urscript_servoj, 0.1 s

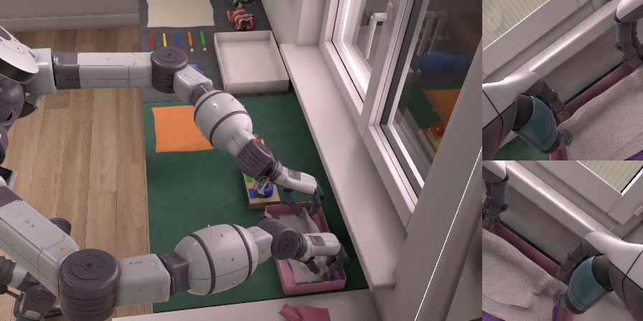R joints 130 47 -105 77 73 -33 30, 998 -310 62, 20 4 -98, 96 21 21, 19, tips 21 38 153, 30 78 154, 6 78 154. L joints 122 13 -93 74 41 -65 74, 974 -108 62, 21 0 -98, -98 0 -21, 19, tips 22 -38 153, 30 -78 155, 6 -78 155. Torso joints 284. Base. Camera 675 -1175 1287, 7 72 -69, 100 -6 4
servoj([2.2675, 0.8259, -1.8310, 1.3382, 1.2676, -0.5783, 0.5279]) # right
rq_move(213) # right
set_thumb([0.021, 0.038, 0.153]) # right
set_index([0.030, 0.078, 0.154]) # right
set_middle([0.006, 0.078, 0.154]) # right
servoj([2.1366, 0.2243, -1.6204, 1.2924, 0.7111, -1.1429, 1.2877]) # left
rq_move(214) # left
set_thumb([0.022, -0.038, 0.153]) # left
set_index([0.030, -0.078, 0.155]) # left
set_middle([0.006, -0.078, 0.155]) # left
set_torso([0.284])
set_base([0.000, 0.000, 0.0000])

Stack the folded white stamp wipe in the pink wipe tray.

servoj([2.2847, 0.8298, -1.8218, 1.3432, 1.2996, -0.6156, 0.5007]) # right
rq_move(214) # right
servoj([2.1506, 0.2250, -1.6049, 1.2963, 0.7443, -1.1676, 1.2609]) # left
rq_move(213) # left
set_thumb([0.022, -0.037, 0.154]) # left
set_base([0.000, 0.000, 0.0001])
